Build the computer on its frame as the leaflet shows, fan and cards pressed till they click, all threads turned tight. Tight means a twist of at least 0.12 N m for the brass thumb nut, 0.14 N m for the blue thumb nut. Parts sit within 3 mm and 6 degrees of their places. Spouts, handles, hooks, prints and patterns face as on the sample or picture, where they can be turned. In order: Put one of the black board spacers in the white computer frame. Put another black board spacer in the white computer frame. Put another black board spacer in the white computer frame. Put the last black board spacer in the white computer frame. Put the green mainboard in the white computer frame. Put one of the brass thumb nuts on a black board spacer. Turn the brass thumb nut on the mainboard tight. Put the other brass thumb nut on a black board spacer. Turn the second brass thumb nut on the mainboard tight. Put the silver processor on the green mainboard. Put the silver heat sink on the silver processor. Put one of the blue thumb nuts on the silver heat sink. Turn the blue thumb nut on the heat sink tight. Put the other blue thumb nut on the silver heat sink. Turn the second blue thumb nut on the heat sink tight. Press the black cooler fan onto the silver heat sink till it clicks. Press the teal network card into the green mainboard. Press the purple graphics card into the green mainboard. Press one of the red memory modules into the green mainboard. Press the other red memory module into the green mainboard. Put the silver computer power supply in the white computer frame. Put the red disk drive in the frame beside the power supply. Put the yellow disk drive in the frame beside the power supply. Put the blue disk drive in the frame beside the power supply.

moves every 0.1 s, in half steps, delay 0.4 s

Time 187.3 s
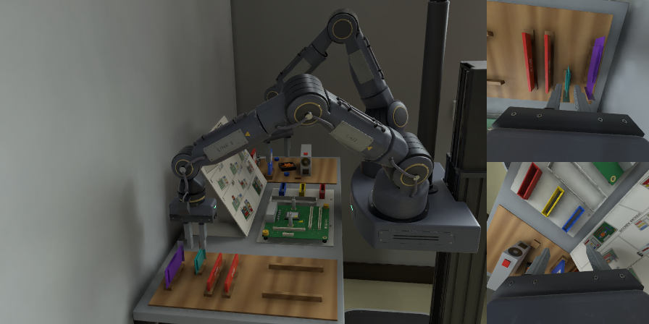C521 R525644635500600500417500444072e578530614 L463654505500600501402500519023e532558492

R462492601500464500500
R460494600500464500500
R459496603501462502500
R460500600501464502500
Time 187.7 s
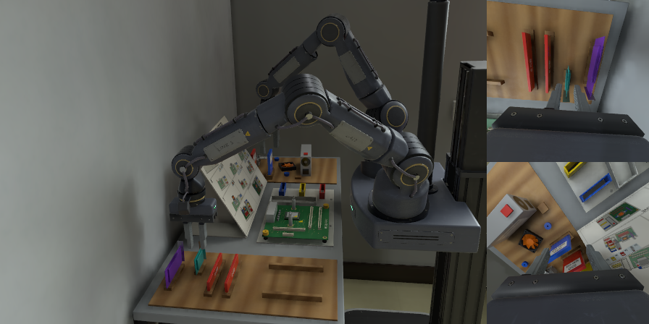C521 R519642658500600500436500423072e574533628 L463654505500600501402500519023e532558492

R464510592501466502500
R465520584500470500500
R473528564500476500500
R482536546501484502500
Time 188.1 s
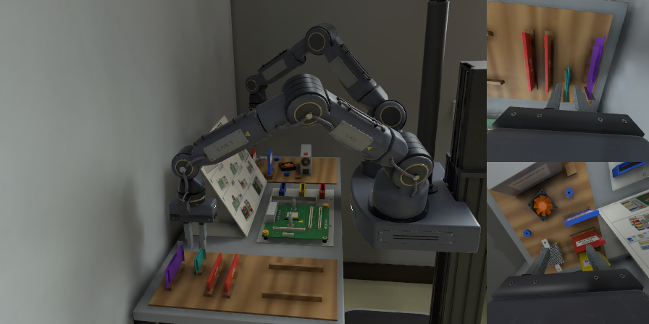C521 R510642679500600500458500409072e567541640 L463654505500600501402500519023e532558492

R490542527503490501500
R496546512
R499542503
R501534502501500502500
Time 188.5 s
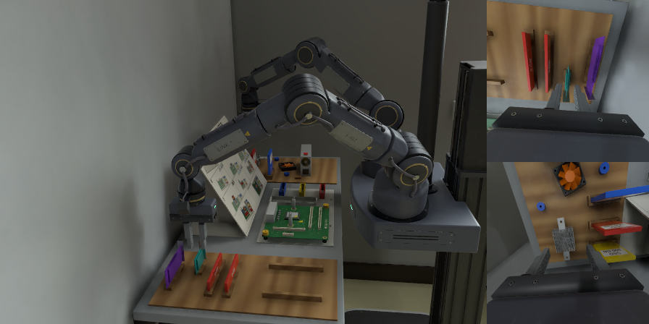C521 R503646695501600499477499403072e560553650 L463654505500600500402500519023e532558492

R502520499
R502510499
hold
hold
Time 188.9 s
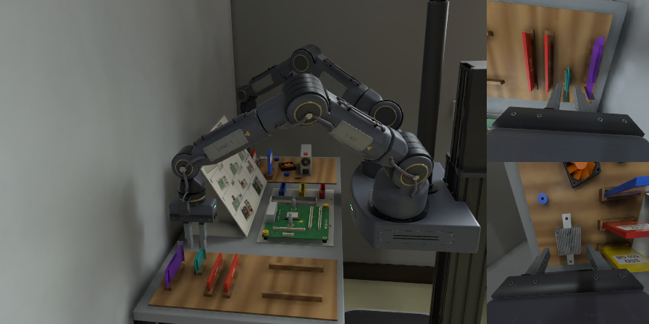C521 R502656698500600500480500402072e556560654 L463654505500600501402500519023e532558492

hold
hold
hold
R503498497
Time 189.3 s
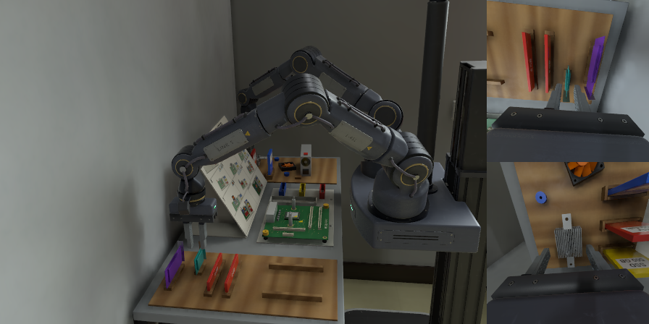C521 R502658698500600500480500402072e556561654 L463654505500600500402500519023e532558492

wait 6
R501508497e490510495
R503518497
R503532497
R504538499
R504536499
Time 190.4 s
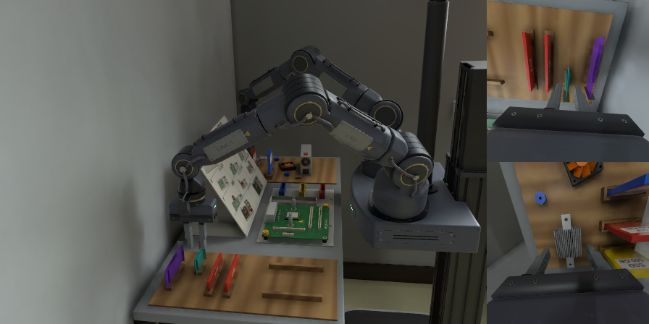C521 R502658698500600500480500402072e556561654 L463654505500600500402500519023e532558492

R502528499
R502518499
R500510500500500500500
hold
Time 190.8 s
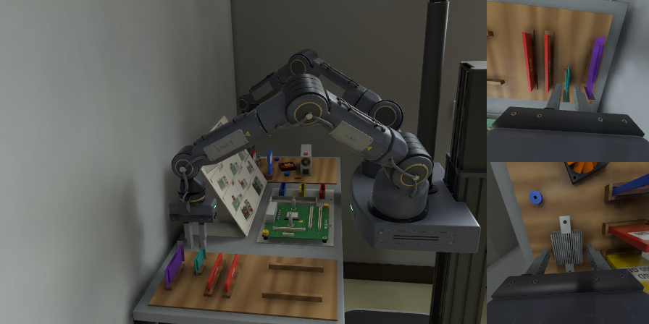C521 R503665697500600500480500402072e554563654 L463654505500600501402500519023e532558492

hold
hold
R502498499500500500460
R502498499500500500460
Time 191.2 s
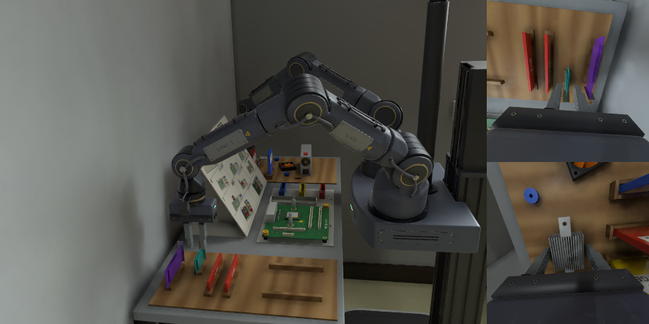C521 R502669697500600500480500402072e553566655 L463654505500600501402500519023e532558492

R502498499500500500460
R502498499500500500460
R502498499500500500490
R502498499500500500490
R502498499500500500490
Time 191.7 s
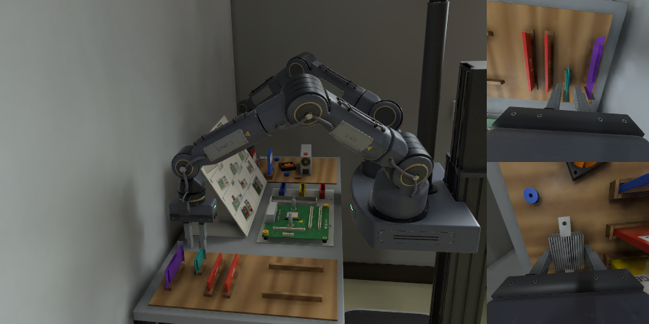C521 R502669697500600500480500402058e552566655 L463654505500600500402500519023e532558492

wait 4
R502486499
R504472499
R503446497500498500500
R506422492
R509408482500494500500
R516408471500490500500
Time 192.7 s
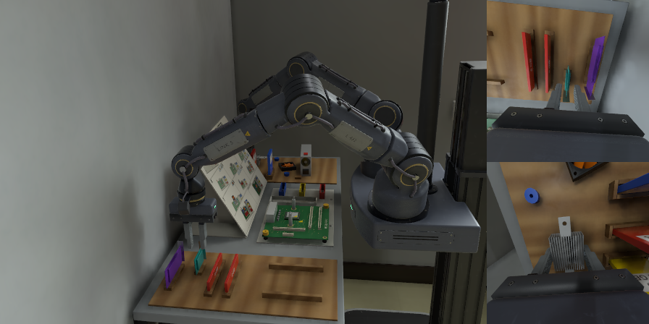C521 R502667697500600500480500402057e553566655 L463654505500600500402500519023e532558492

R521418455500484500500
R525432443500478500500
R532446426500472500500
R538458413500468500500
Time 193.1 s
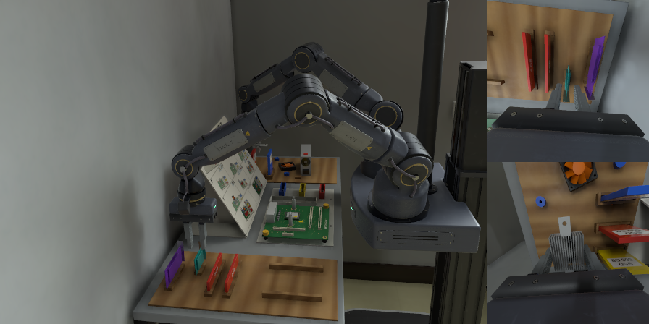C521 R504652695500600500483500401057e557557652 L463654505500600500402500519023e532558492

R543474403500466500500
R546484398499464498500
R546494394499462498500e545460466
R544498392498460501500
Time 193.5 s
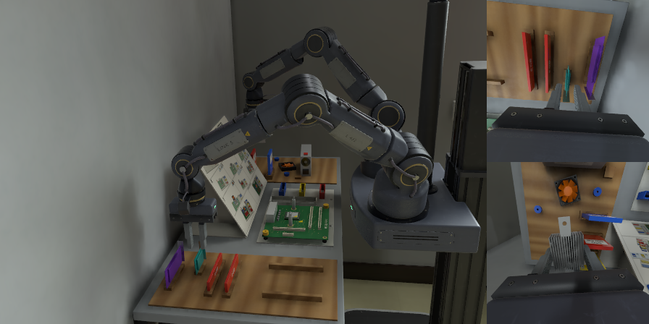C521 R509639682500600500500500400057e567544646 L463654505500600500402500519023e532558492

R540500392498462501500
R537500390500460500500
R533500390500462500500
R530500389499462498500
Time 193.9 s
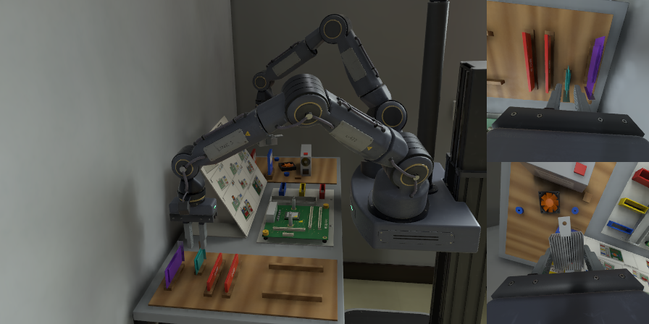C521 R518636660500600501527501404057e578534639 L463654505500600501402500519023e532558492

R526500390499462498500
R523502387500460500500
R519502386498460501500
R515500387498462501500
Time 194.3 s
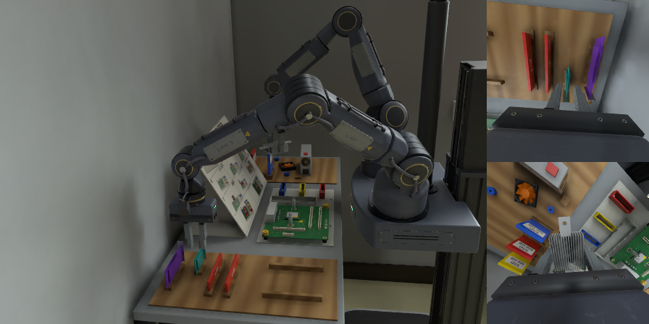C521 R525637638499600500552501415057e586529634 L463654504500600501402500519023e532558492

R510500387500462500500
R510500385500462500500e479502450
R506502386500462500500e476506447
R506506386498462501500e473510446
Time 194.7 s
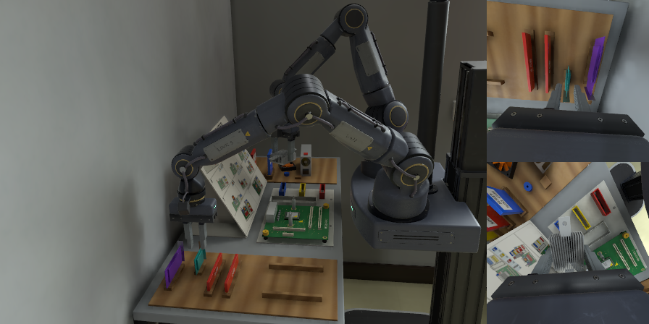C521 R529637614500600500574500433057e587527628 L463654504500600501402500519023e532558492

R506516392498464501500
R505524401498466501500
R505534420500472500500
R504540444500480500500
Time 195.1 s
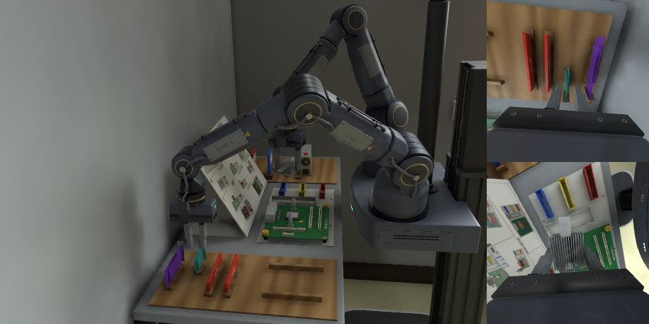C521 R531638590500600501590501456057e584527619 L463654504500600501402500519023e532558492

R504546467498488501500
R501550485
R503546495500498500500
R502536499
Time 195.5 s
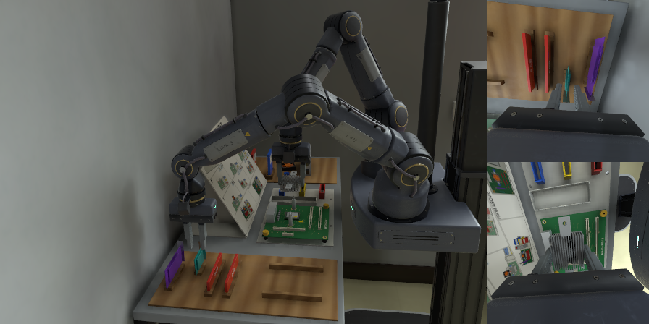C521 R532644571500600501597500477057e577531608 L463654504500600501402500519023e532558492

R503522501
R501510504
R501502504
hold
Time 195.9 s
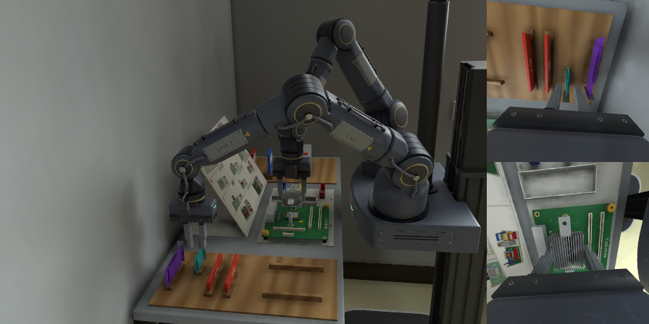C521 R532654567500600501598500481057e570535601 L463654504500600501402500519023e532558492

R503498501
hold
hold
hold
hold
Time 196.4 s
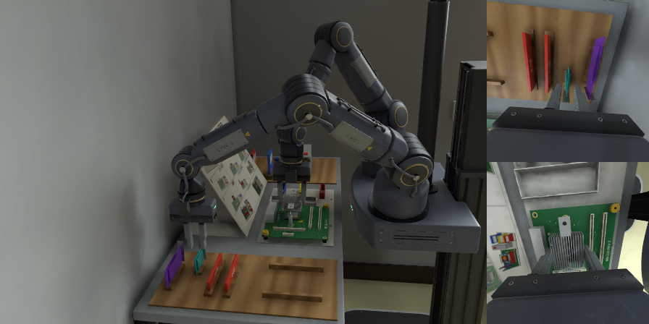C521 R532657568500600501598500481057e569537600 L463654504500600501402500519023e532558492

R501498504
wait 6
R502506499
R500512500498502501500
R500518500
R501520502
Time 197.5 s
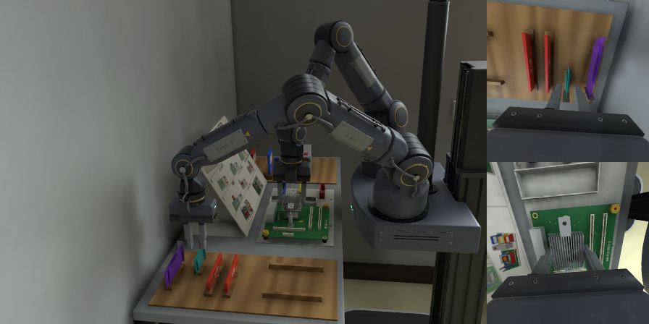C521 R532657568500600501598500481057e569537600 L463654504500600501402500519023e532558492

R503520501
R503516501
R503512501
R501508502
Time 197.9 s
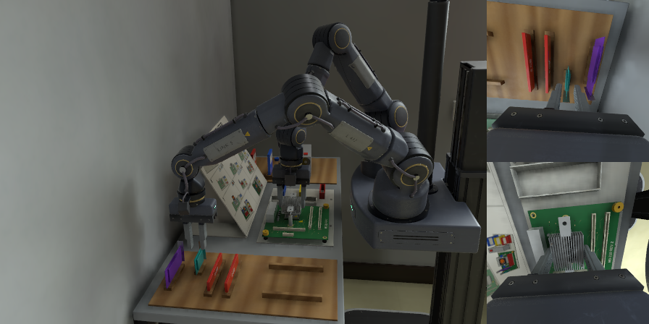C521 R531660568500600500598500480057e567538599 L463654504500600501402500519023e532558492

hold
hold
R503502501500500500511
R503500501
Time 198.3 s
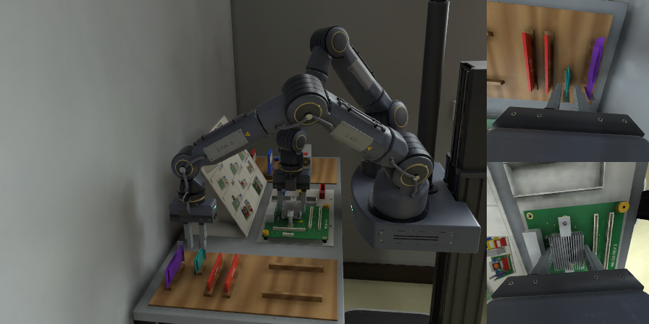C521 R531664568500600500598500480057e565540598 L463654504500600501402500519023e532558492

hold
R503498501
hold
hold
hold
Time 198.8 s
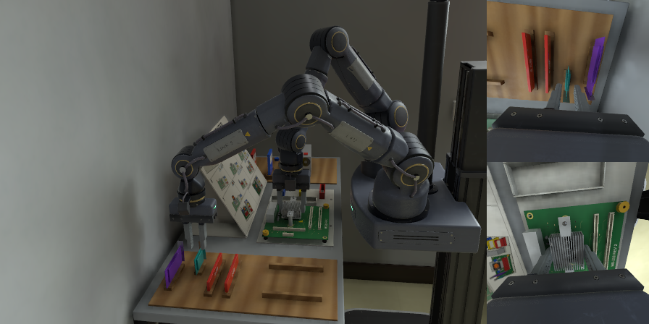C521 R531664568500600500598500480065e565540598 L463654504500600501402500519023e532558492

hold
R501488502
R501476502
R503464501
R504456505500498500500
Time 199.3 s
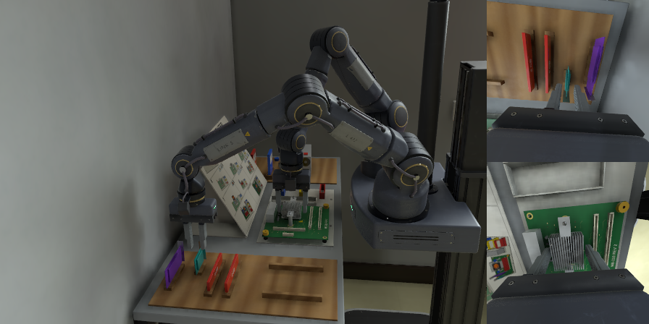C521 R531664568500600500598500480068e565540598 L463654504500600501402500519023e532558492

R503456516500496500500
R504462530500492500465
R503470554500484500500
R506478574500478500500
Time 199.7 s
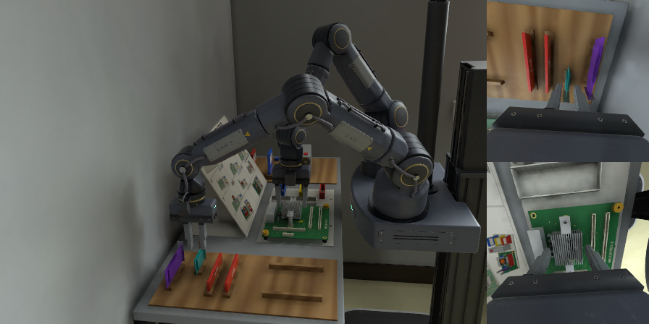C521 R531658568500600500598500480068e567538600 L463654504500600501402500519023e532558492

R506484593500474500500
R508488605500470500500
R507492607500468500500e523492568
R507494609502468499500
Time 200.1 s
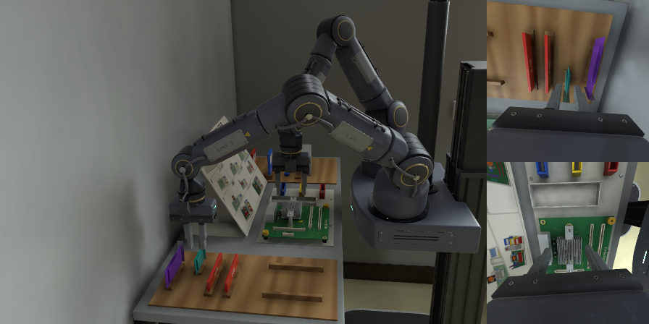C521 R532651576500600500599500489060e571534607 L463654504500600501402500519023e532558492

R507494609502468499500
R507494607500468500500
R507494609500468500500
R507492609501468502500
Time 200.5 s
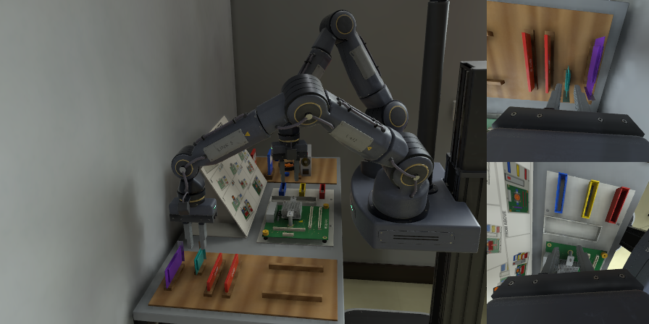C521 R532649597500600499599500510033e576531623 L463654504500600501402500519023e532558492

R507492607503468501500
R507494607502468499500
R506498606500468500500
R506502606500468500500
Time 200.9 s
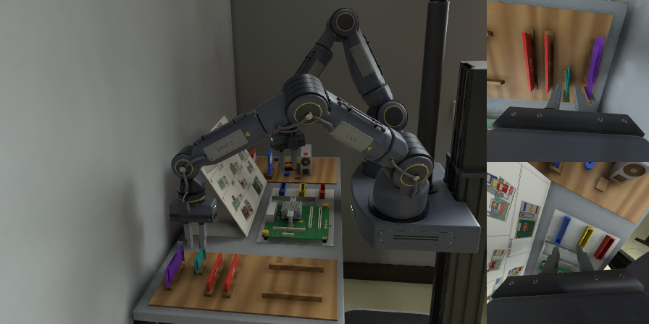C521 R534648619500600499595500533033e582531636 L463654505500600501402500519023e532558492

R506510599500470500500
R506520587502474499500
R505530566503480501500
R503536546501486502500
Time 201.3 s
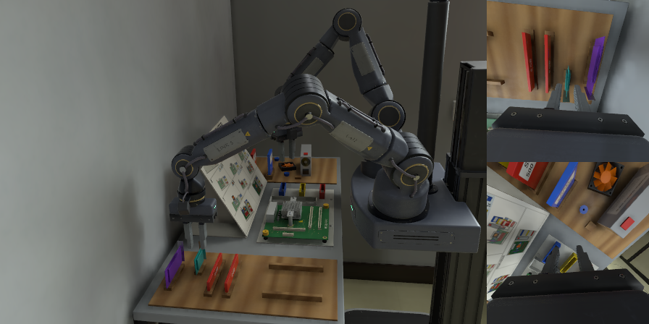C521 R535647642500600499585500553033e589532646 L463654505500600501402500519023e532558492

R503544527500492500500
R502546512500496500500
R501542504
R502532499
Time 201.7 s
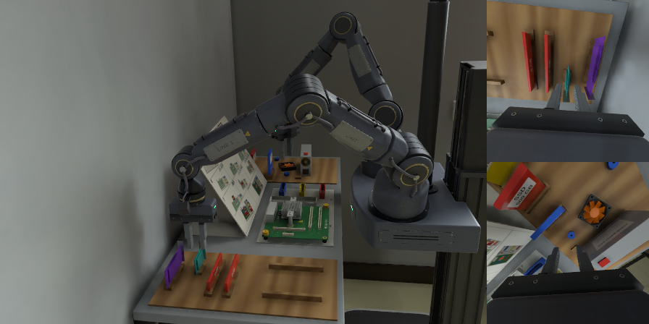C521 R535652658500600500574500567033e589535653 L463654505500600501402500519023e532558492

R502520499
R502510499
hold
hold
